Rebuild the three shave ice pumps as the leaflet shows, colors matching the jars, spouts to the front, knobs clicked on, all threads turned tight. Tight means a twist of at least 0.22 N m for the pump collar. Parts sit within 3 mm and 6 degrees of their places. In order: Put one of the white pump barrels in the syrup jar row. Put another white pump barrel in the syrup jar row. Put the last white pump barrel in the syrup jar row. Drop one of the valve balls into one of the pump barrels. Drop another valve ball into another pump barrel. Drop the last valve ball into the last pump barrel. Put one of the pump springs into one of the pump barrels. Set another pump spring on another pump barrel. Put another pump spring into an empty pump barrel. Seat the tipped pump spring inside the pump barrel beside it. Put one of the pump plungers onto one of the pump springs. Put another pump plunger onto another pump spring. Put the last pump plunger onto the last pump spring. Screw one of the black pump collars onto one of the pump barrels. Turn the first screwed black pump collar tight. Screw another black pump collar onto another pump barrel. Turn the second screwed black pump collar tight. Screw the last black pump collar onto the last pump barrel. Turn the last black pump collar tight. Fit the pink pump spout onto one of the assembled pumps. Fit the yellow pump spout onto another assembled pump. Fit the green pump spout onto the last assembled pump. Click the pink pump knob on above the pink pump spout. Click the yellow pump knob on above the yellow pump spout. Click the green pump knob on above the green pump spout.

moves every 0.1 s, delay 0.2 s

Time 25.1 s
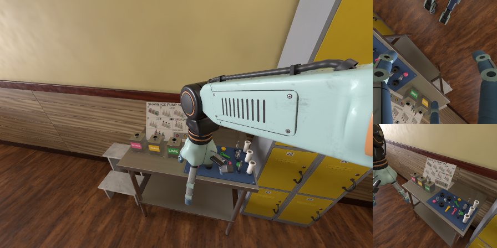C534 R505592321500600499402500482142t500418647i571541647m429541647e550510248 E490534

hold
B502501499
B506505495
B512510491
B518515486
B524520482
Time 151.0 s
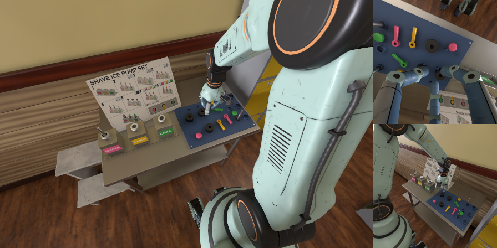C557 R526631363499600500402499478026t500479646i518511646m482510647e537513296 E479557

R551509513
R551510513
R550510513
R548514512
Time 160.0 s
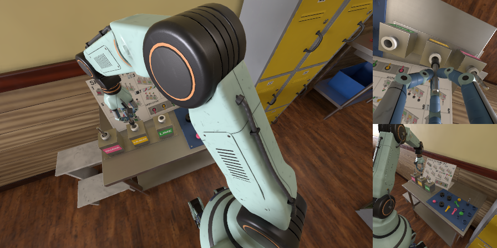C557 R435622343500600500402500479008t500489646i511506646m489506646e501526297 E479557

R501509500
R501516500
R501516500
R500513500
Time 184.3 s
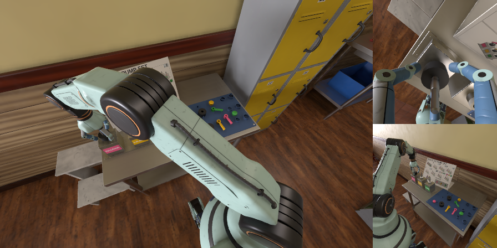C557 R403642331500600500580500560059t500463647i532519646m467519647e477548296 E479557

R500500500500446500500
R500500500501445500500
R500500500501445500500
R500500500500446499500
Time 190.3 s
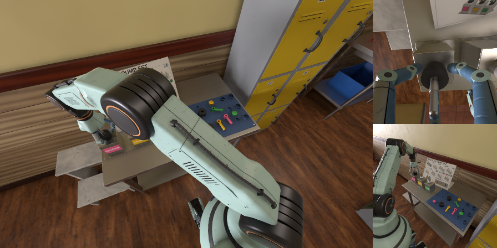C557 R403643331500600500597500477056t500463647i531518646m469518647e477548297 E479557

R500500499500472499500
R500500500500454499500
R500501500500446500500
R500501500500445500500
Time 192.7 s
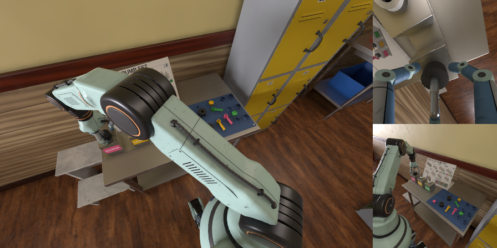C557 R403643331500600500452500412059t500462647i532518646m468519647e477548296 E479557

R500500500500445500500
R500500500500446500500t500506500i496498501m504498500
R500500500500445500500
R500500500501452500500t500506500i496498500m504498500
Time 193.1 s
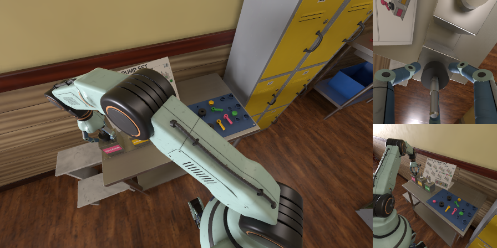C557 R403643331500600500533500406059t500462647i532518646m468519647e477549297 E479557

R500500500501473500500t500506500i495497500m504497500
R500500500500492500500t500506500i495497500m504497500
Rt500501500i495497500m504497500
Rt500503499i497498499m502499499
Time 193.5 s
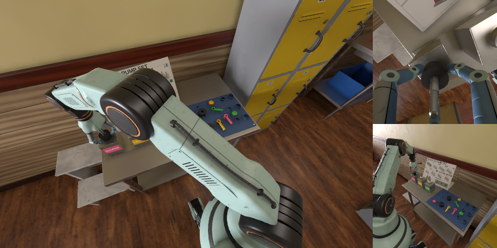C557 R403643331500600500577500437047t500469647i527516647m472516647e477548296 E479557

R500500499500507500500t500509497i491494496m509495497
R500501499500527500500t500515495i484491493m516491494
R500501500500546500500t500517493i481490491m518489492
R500500500500554500500t500516494
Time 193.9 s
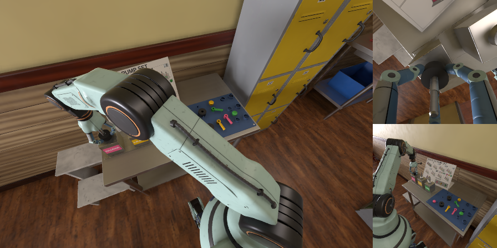C557 R403643331500600500571500430044t500470647i526514647m474515647e477548296 E479557

R500500500500555500500
R500500499500555501500
R500500499500555501500
R500500500499555500500
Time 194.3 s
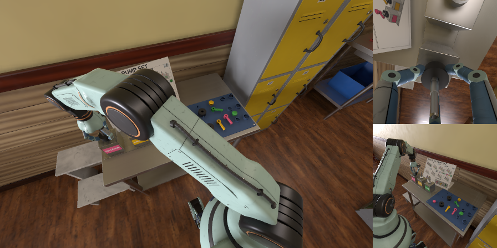C557 R403643331500600500499500400042t500471647i526514646m475515646e477549296 E479557

R500500500499555500500
R500500500500555500500
R500500500500554500500
R500500500500554501500
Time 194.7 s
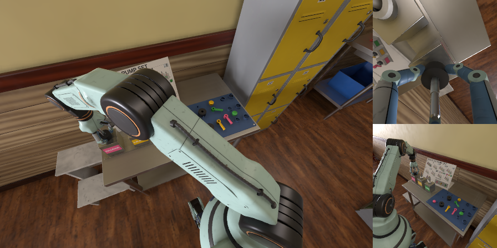C557 R404643331500600500425500434042t500471647i526514646m474515646e477549297 E479557

R500500500500555501500
R500500500499555500500
R500500500499555500500
R500500500500555500500
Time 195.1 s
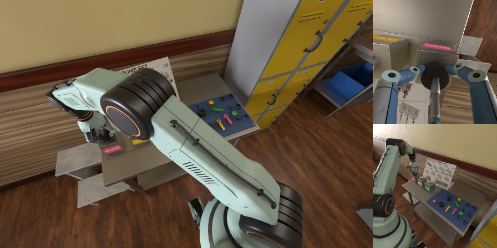C557 R404643331500600500401500510042t500471647i526514646m474515646e477548296 E479557

R500500500500555501500
R500500500500555501500
R500500500500555500500
R500500500500555500500
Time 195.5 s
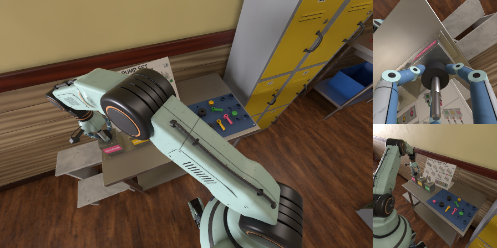C557 R404643331500600500441500581042t500471647i526515646m475515646e477549297 E479557

R500500500500555500500m516488492
R500500500500555501500
R500500500500555501500
R501500500500555500500
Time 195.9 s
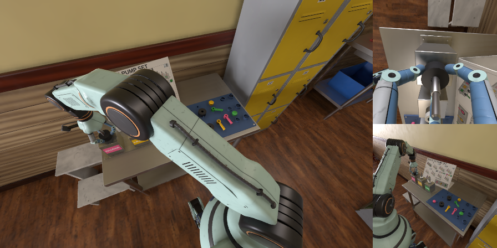C557 R403643331500600500520500598042t500471647i526515646m474515646e477549297 E479557

R500500500500555500500
R500500500500555500500
R501500500500555500500t500510497i488494496m511492496
R501500500500555500500t500502499i497498499m503498499
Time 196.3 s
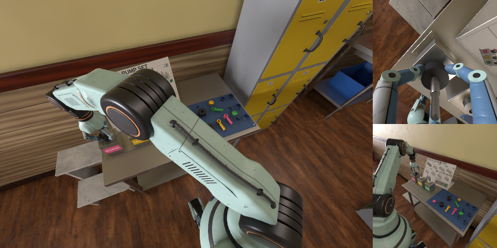C557 R403643331500600500586500551042t500471647i526515646m474515646e477549297 E479557

R500500500500548500500t500498500i501501500m499501500
R500500500500527500500t500497500i503502500m497502500
Rt500494500i505504500m494503500
Rt500492500i506504500m493503500
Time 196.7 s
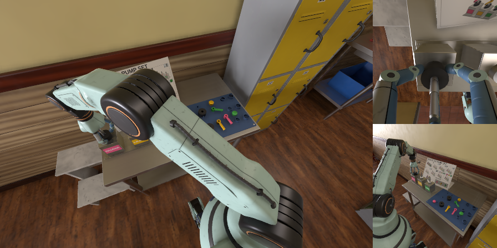C557 R403643331500600500599500486045t500469647i527515647m473515646e477549297 E479557

Rt500495500i504503500m496502500
Ri502501500
R500500500500490500500
R500500500500471500500
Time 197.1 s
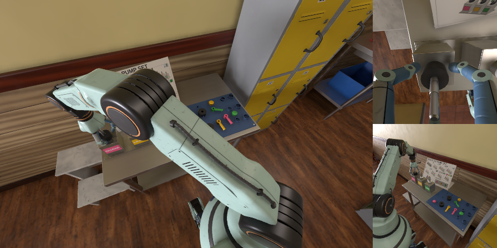C557 R403643331500600500598500478059t500462647i532519647m467519646e477549297 E479557

R500500500500456500500
R500500500500451500500
R500500500500451500500
R500500500500451500500
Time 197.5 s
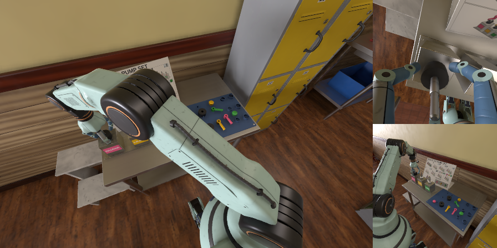C557 R403643331500600500599500516060t500462647i533519647m467519646e477549297 E479557

R500500500501450500500
R500500500501450500500
R500500500500451500500
R500500500500450500500
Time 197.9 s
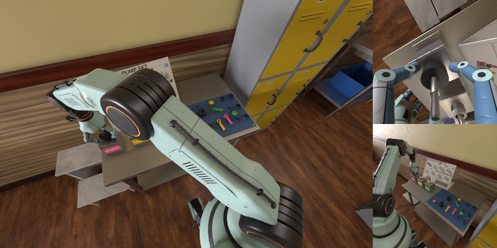C557 R403643331500600500553500585060t500462647i533519647m467519646e477549296 E479557

R500500500500450499500
R500500500500451499500
R500500500500451500500
R500500500500451500500
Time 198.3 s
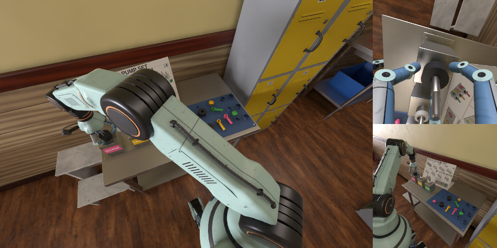C557 R403643331500600500480500598060t500462647i533519647m467519646e477549296 E479557

R500500500500450500500
R500500500500450500500
R500500500500450500500
R500500500500451500500
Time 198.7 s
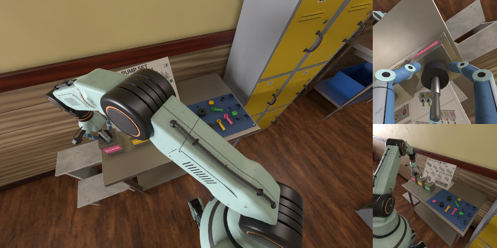C557 R403643331500600500419500558060t500462647i533519647m467519646e477549297 E479557

R500500500501451500500t500506500i495498500m504498500
R500500500501450500500
R500500500500460499500t500506500i495498500m504498500
R500500500500480499500t500506500i496497500m504498500
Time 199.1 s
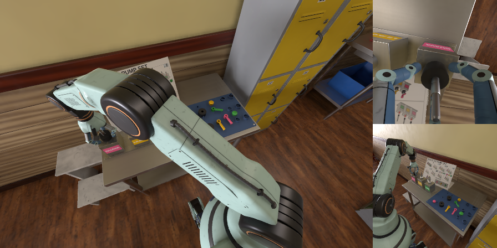C557 R404643331499600500401499487055t500465647i531518647m469518646e477548297 E479557

R500500500500494500500t500506500i496497500m504498500
Rt500501500i496497500m504498500
Rt500502499i499499500m500499500
R500500500500509500500t500508497i493495497m507496497
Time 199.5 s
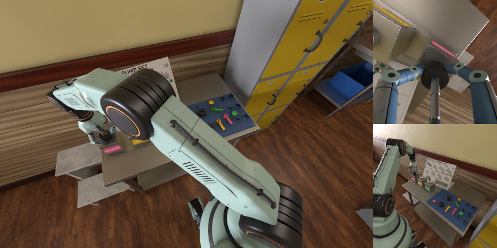C557 R404643331500600500408500460046t500470647i527516647m473516647e477549297 E479557

R500500500500527500500t500514495i486491494m514492495
R500500500500540500500t500517494i481489491m518489492
R500500500500544500500
R500500500500546500500
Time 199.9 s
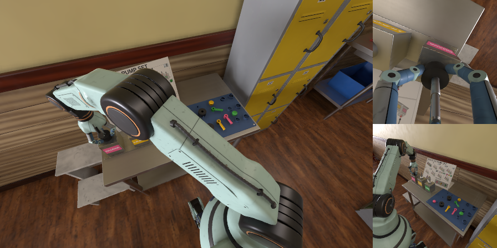C557 R404643331500600500401500485043t500471647i526515647m474516646e477549297 E479557

R500500500500546500500
R500500500500545501500
R500500500500545501500
R500500500500542500500
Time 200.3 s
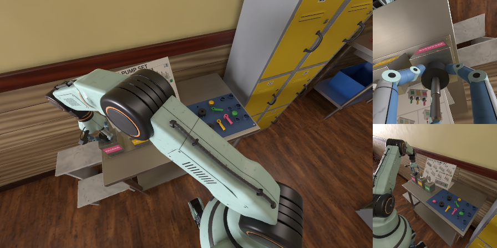C557 R404644331500600500410500544043t500471647i526515646m475516646e477549297 E479557

R500500500500536500500
R500500500500531500500
R500500501500529500500
R500500500500528501500
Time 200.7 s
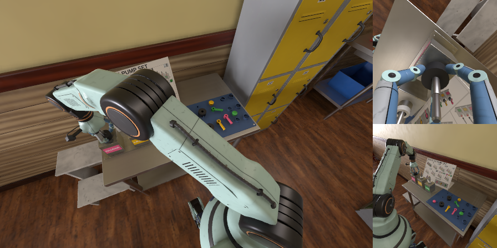C557 R404644331500600500458500591043t500472647i526515646m475516646e477549296 E479557

R500500500500528501500
R500500501500529500500i481491492m516488493
R500500501500529500500
R500500500500529500500
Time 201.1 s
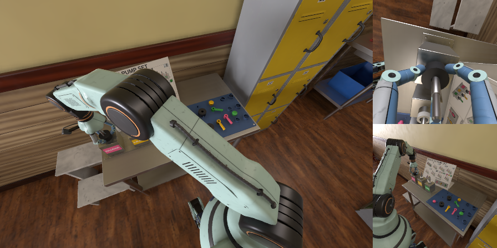C557 R403644331500600500500500600043t500471647i526514646m475516646e477549297 E479557

R500500500500529500500i479494492m513486493
R499500501500490500500i477496492m510484494
Ri475499492m508481494
Rm511483493
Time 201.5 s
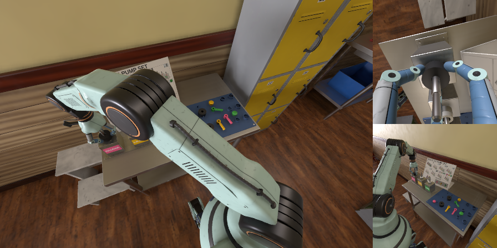C557 R404644331500600500533500594043t500471647i529511646m478519646e477549297 E479557

R502500500i481494492m515486492
hold
Rt500509497i489496496m509492496
R502499500t500501500i499500500m501499500
Rt500498500i501501500m498501500
Rt500496500i503502500m496502500
Rt500491499i507505499m491504500
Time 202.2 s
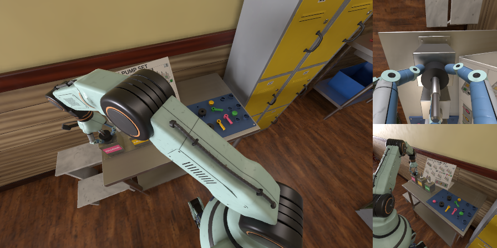C557 R403644331500600500517500598045t500470647i526515647m473516646e477549297 E479557

Rt500490499i508506499m493503500
Rt500494500i506504500
Ri503502500m499501500
R500495500
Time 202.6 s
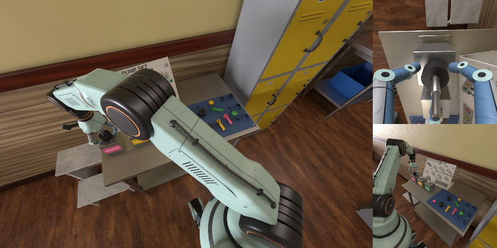C557 R404643331500600500518500598062t500461646i533519646m466519646e477549297 E479557

R500484500
R504471501500498500500
R512461502500495500500
R524459505500490500500
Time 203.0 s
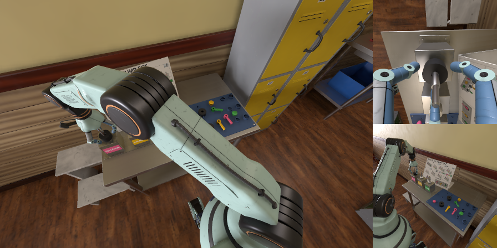C557 R404639331500600500517500599064t500460647i535520646m466520646e478548296 E479557

R536465508500484500500
R545475509500479500500
R550484510500477499500
R553491511500476499500
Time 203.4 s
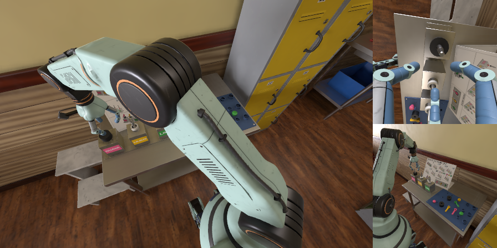C557 R416623334499600500498500600064t500460647i535520646m466520646e488535295 E479557

R553497511500476499500
R553501511500476499500
R553502511500476499500
R553502511500476499500
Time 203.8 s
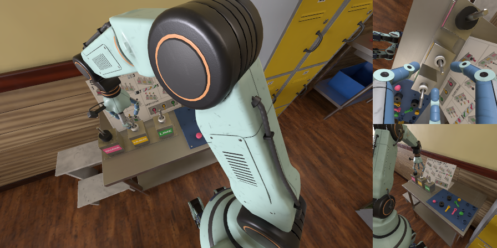C557 R439619339499600500462500593064t500460647i535520646m466520646e503522293 E479557

R554502512500475499500
R554502512500475499500
R553502511500475499500
R553502511500475499500
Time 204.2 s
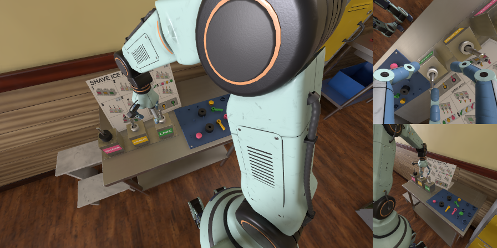C557 R463620344499600500431499573064t500460647i535520646m466520646e516515291 E479557

R553502511500476499500
R554503511500476499500
R553503511500475499500
R553505511500475499500
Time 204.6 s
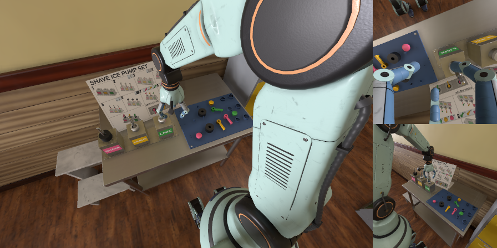C557 R486621349499600500410499543064t500460647i535520646m466520646e527511289 E479557

R552509511501476499500
R550515511501477499500
R547523511500478498500
R542531510500481498500
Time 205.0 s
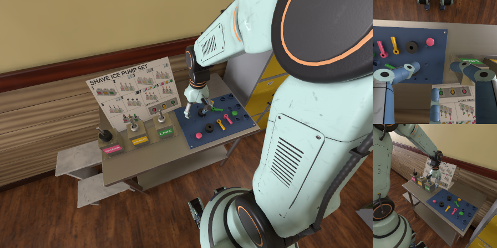C557 R510625354499600500400499507064t500460647i535520646m466520646e534509288 E479557

R534540508500484499500
R525546506501488500500
R516548504501492499500
R508543502500496499500
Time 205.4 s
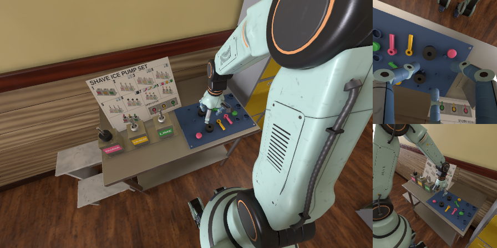C557 R527640358499600499402499480064t500460647i535520646m466520646e536513297 E479557

R503533501
R501520500
R500509499501500500500
hold
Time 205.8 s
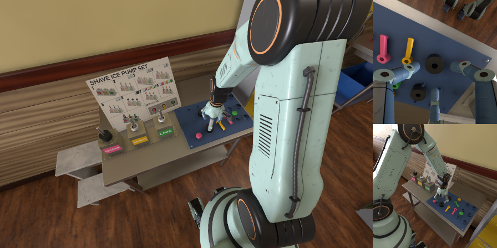C557 R530656358500600499403500475064t500460647i535520646m466520646e536521309 E479557

hold
hold
R500508502
R500517503
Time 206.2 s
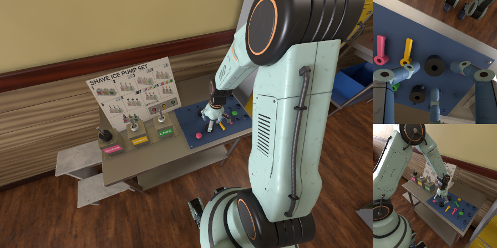C557 R530658358500600500403500475064t500460647i535520646m466520646e536522311 E479557

R500522502
R500521500t500505500i496498501m504498501
R500515500
R500509500t500505500i496498500m504497500
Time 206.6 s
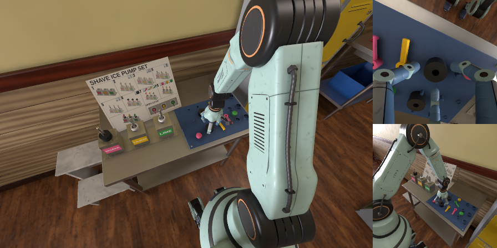C557 R530665359500600500403500475064t500460647i535520646m466520646e535525315 E479557

R500505500t500505500i495497500m505497500
Rt500505500i495497500m505497500
Rt500505500
R500500500t500505500i495497500m505497500
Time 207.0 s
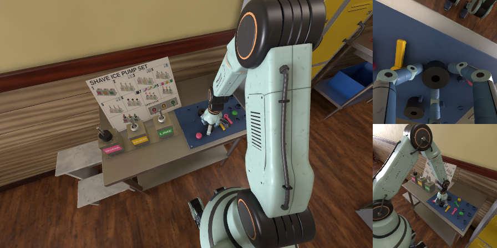C557 R530669359500600500403500475053t500466647i531518647m470517647e535528319 E479557

Rt500501499i498499499m502499499
Rt500506498i491495497m509495497
R500499500t500512496i485491494m515491494
R500492500t500515495i481489492m519489492
R499481499500499500500
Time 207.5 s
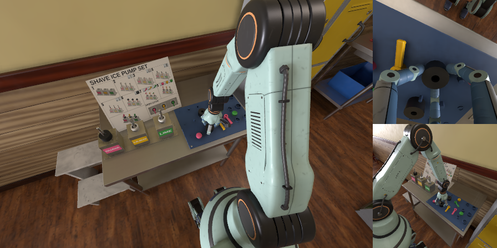C557 R530669359500600500403500475046t500470647i528516647m473516647e535528319 E479557

R497468499500498500500
R493458498500496500500
R486455497500492500500
R478455497499487500500
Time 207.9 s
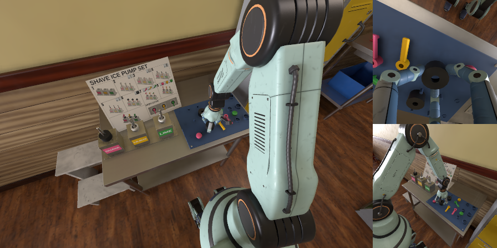C557 R529661359500600500404500473043t500471646i526516646m474515647e535523313 E479557

R470459496499482500500
R464464495500479500500
R459469494500476500500
R456474493499474500500
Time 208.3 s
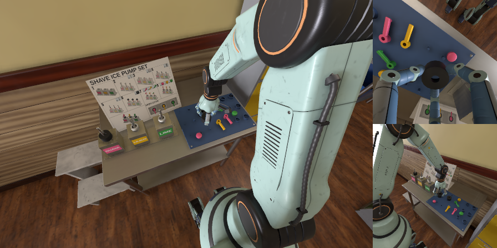C557 R520641357500600500410500456043t500471646i526516646m474515647e534515299 E479557

R453478493499472500500
R451481493500471501500
R451483492500471501500
R451483492499471500500
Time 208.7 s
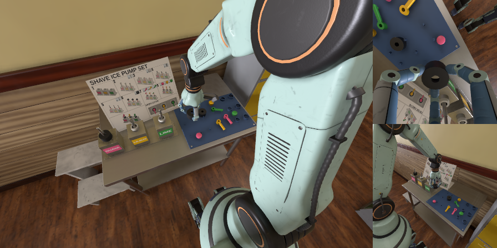C557 R501629354501600500435501424043t500471646i526516646m474515647e530512293 E479557

R451483493499471500500
R452484493500471501500
R451484492500471501500
R451484492500471501500
